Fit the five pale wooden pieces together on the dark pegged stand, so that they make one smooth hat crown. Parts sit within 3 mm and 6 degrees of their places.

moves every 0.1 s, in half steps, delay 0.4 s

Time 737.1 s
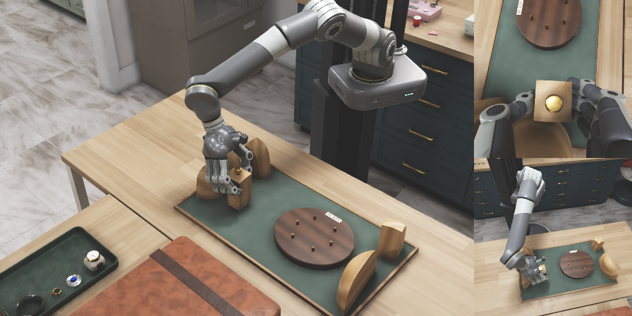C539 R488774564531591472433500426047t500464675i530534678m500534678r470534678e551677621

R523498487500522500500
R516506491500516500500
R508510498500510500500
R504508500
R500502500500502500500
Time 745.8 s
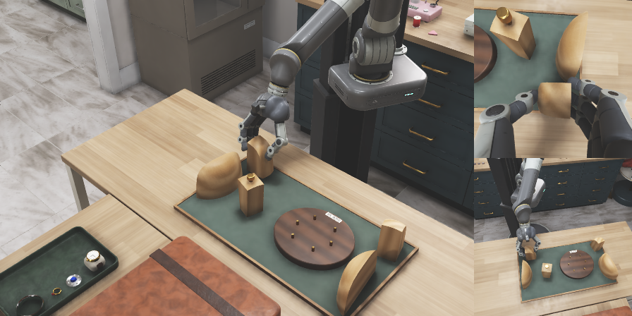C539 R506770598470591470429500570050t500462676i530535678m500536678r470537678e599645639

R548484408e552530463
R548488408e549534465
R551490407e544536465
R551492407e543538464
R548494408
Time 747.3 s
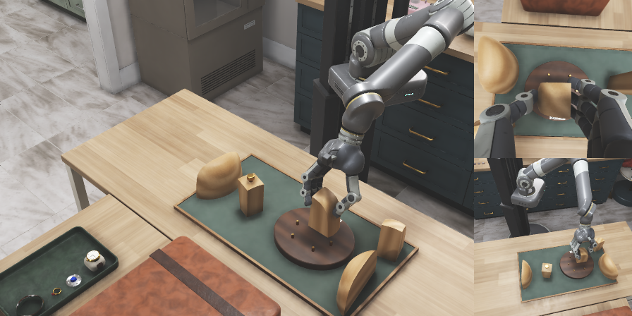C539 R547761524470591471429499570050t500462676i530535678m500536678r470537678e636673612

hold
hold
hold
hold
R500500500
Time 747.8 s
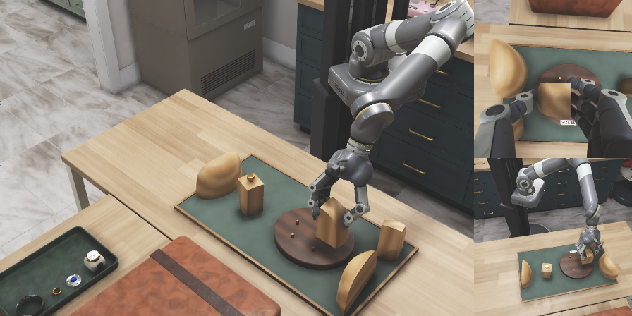C539 R550763518470591470429499570050t500462676i530535678m500536678r470537678e637678608

R498504499
R498508499
R498510499
R500510500
R500508500
R499508502
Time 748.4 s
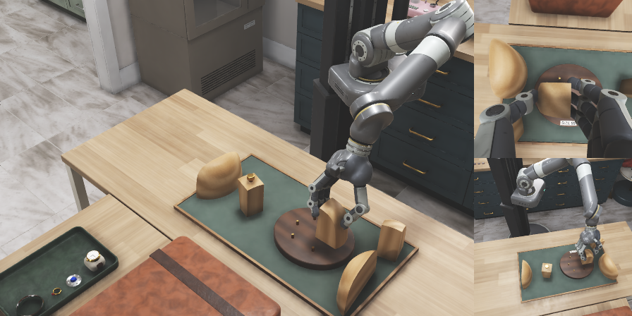C539 R550764518470591470429500570050t500462676i530535678m500536678r470537678e637678608

R499510502
R502510501
R502508501
R500508500
R500508500
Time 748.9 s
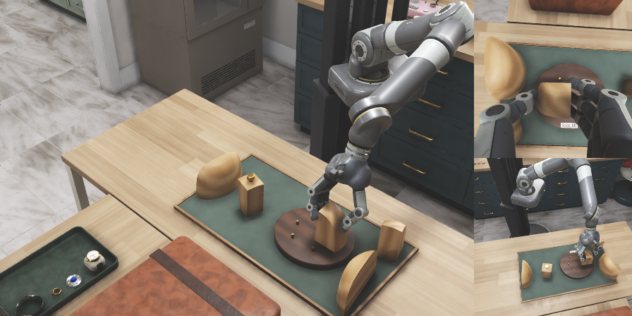C539 R549767518470591470429500570050t500462676i530535678m500536678r470537678e636679607

R500508500
R500508500
R500506500
hold
hold
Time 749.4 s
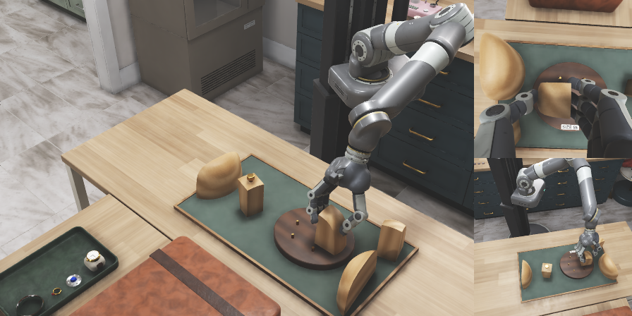C539 R550770518470591470429500570050t500462676i530535678m500536678r470537678e637680607

Rt500516496i500491498m500490498r500491498
Rt500500501i500499500m500499500r500499500
Rt500499500i500501500m500501500r500501500
Rt500498500i500503500m500503500r500503500
Rt500497499i500504500m500504500r500504500
Rt500493500i500509500m500508500r500508500
Rt500484500i500516500m500515500r500515500
R499496502t500486500
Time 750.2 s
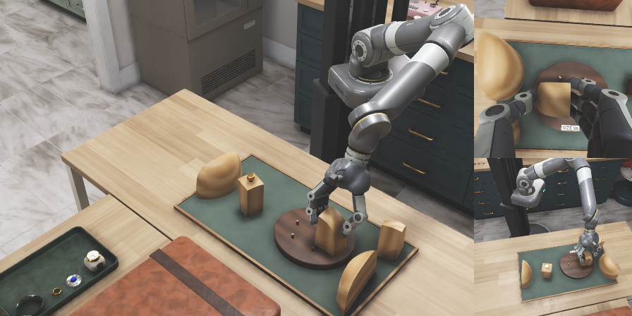C539 R550771518470591470429500570054t500460676i530536678m500537678r470538678e637680606

R504478505500498500500m500509500
R513458509500496500500
R535442515500492500500
R561436518500488500500e533462548
R585450515501486498500
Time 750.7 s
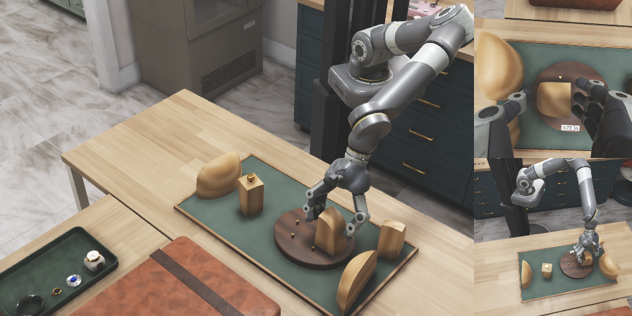C539 R550770518470591470429500570082t500446676i530552678m500552678r470552678e637680607

R599470511501484498500
R605490505500484500500
R605502503502484501500
R595510502502486501500
R578516499500490500500
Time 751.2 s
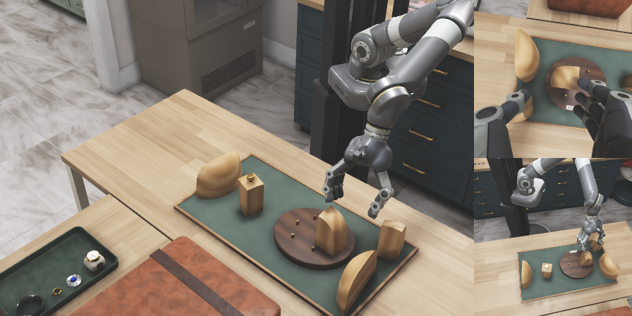C539 R566756522474591467422500562086t500444676i530553678m500554678r470554678e643671618

R552520497501494498500
R530520496501496498500
R514514496
R503504499
hold
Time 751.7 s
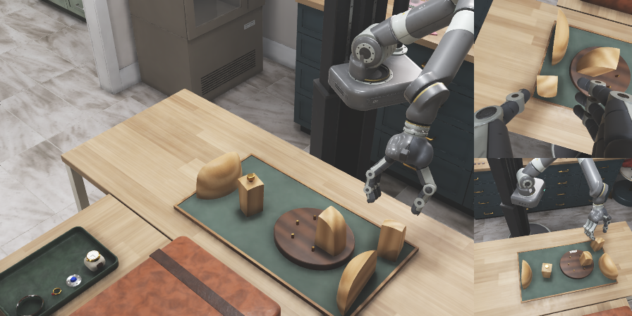C539 R591758523478590464414500552087t500444676i530553678m500554678r470554678e655669629

hold
R496522495t500504500i500496500m500496500r500496500
R492546489t500505500i500495500m500495500r500495500
R491558484m500495500
R489560483t500505500i500495500m500495500r500495500
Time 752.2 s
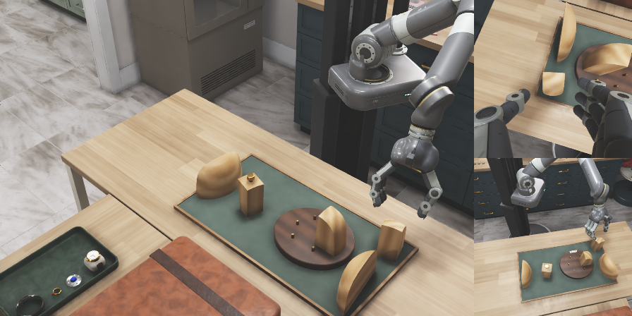C539 R593760522479591464414500551087t500444676i530553678m500554678r470554678e656670629

R490558485t500505500i500495500m500495500r500495500
R492552486t500505500i500495500m500495500r500495500
R493540487t500505500i500495500m500495500r500495500
R495528493t500505500i500495500m500495500r500495500e501518487
R497514496t500505500i500495500m500495500r500495500
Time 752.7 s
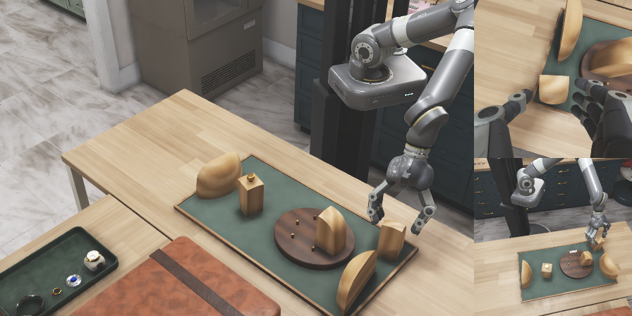C539 R591773518479591464414500551076t500449676i530548678m500548678r470548678e655675623

Rt500505500i500495500m500495500r500495500
Rt500505500i500495500m500495500r500495500
Rt500505500i500494500m500495500r500495500
Rt500505500i500494500m500495500r500495500
Rt500505500i500494500m500495500r500494500
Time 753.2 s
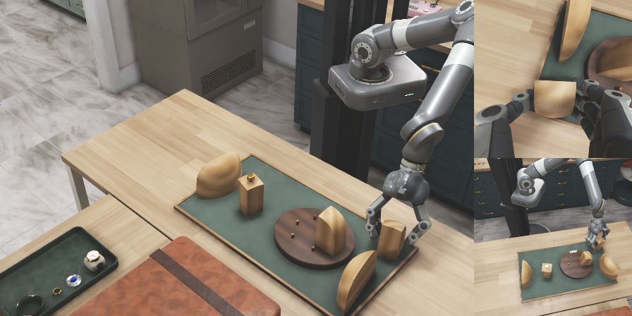C539 R590782516479591464414500551062t500456676i530541678m500541678r470541678e654680617

Rt500505500i500494500m500495500r500494500
Rt500505499i500497499m500497499r500497499
Rt500517496i500491498m500492498r500492498
Rt500529491i500486496m500487496r500487496
Rt500532489i500484495m500485496r500484496
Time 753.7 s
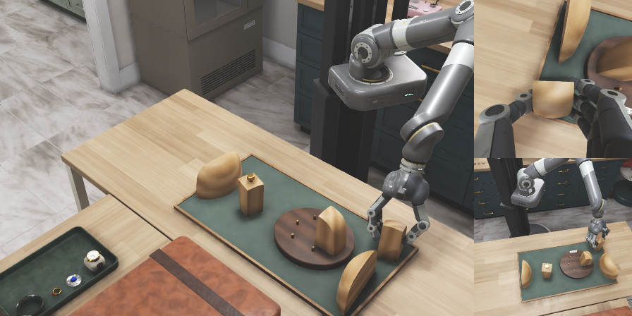C539 R590782516479591464414500551051t500461676i530534679m500535678r470535679e654680617

Rt500532489i500482495m500483496r500483496
R499494502
R499476502500496500500
R496452503500490500500
R485426506500482500500
R476410510500474500500
R464408512500470500500
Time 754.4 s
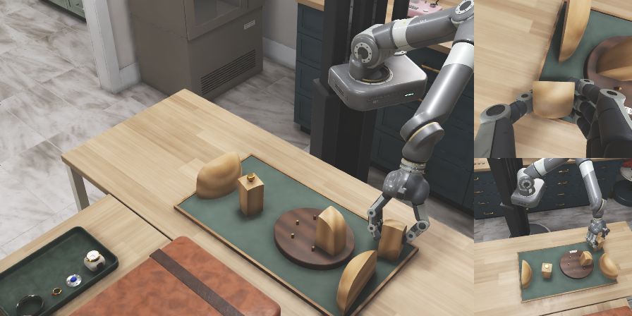C539 R590781516479591464414500550047t500463676i530533678m500533678r470534678e654680618

R455414516500468500500
R448424519500466500500
R441434520500464500500
R438444521501464498500
R436454522501466498500
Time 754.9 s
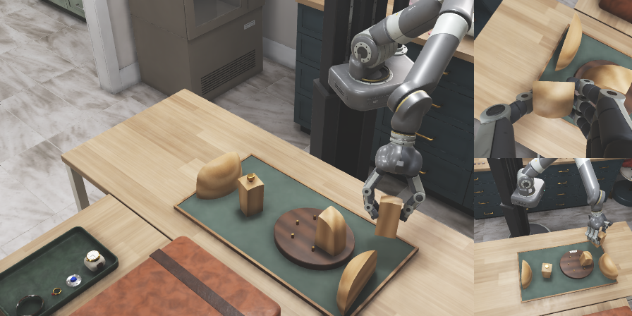C539 R584759518487591460405500530047t500463676i530533678m500533678r470534678e644665624

R432462524500466500500
R429470525500466500500
R426480526500466500500
R425490525500466500500
R422504526500466500500
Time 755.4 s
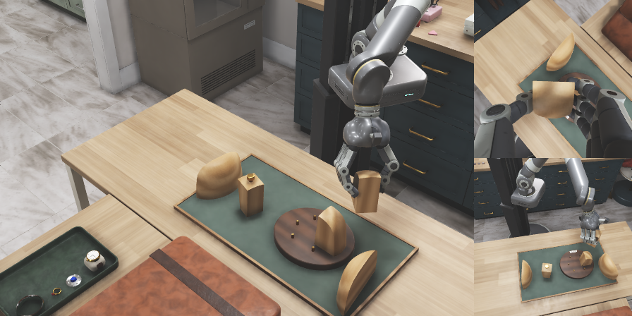C539 R567744524501591458400500496047t500463676i530533678m500533678r470534678e622652631

R422516526500464500500e438520468
R425532525500464500500
R430550523500466500500
R441568520500468500500
R453580515500470500500
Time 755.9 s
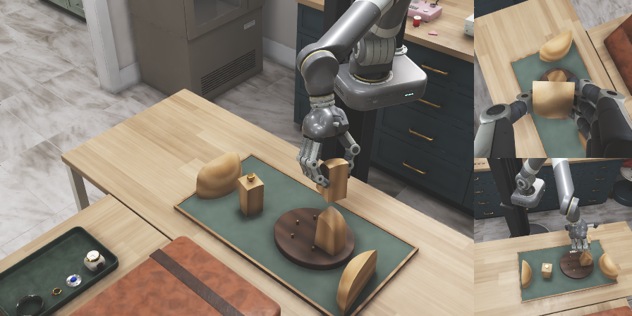C539 R546741531515591461407499464047t500463676i530533678m500533678r470534678e604651628

R470578509500476500500
R484568505499482502500
R494550503499488502500
R499534502500492500500
R500516500
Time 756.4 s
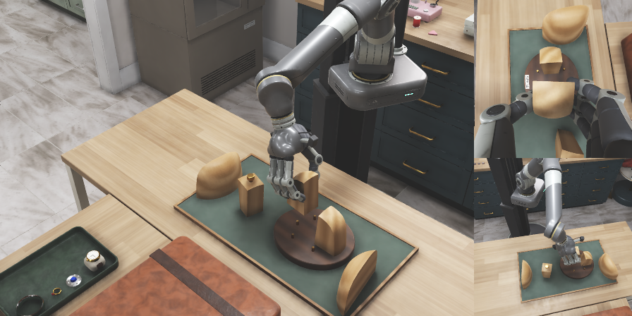C539 R530759536527591468423500436047t500463676i530533678m500533678r470534678e586661618

hold
hold
hold
R500500500
R499504502
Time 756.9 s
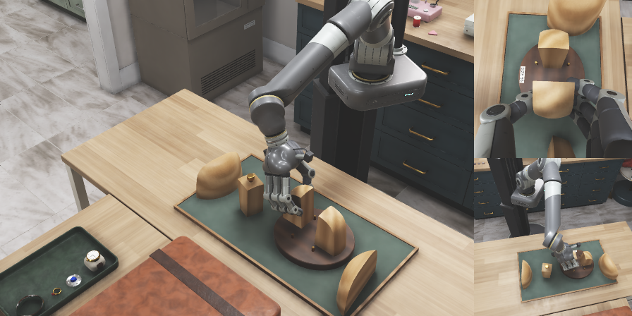C539 R529769537529591470429500430047t500463676i530533678m500533678r470534678e580667613

R501506503
R501508503499500502500
R501508503
R502508501
R500508500
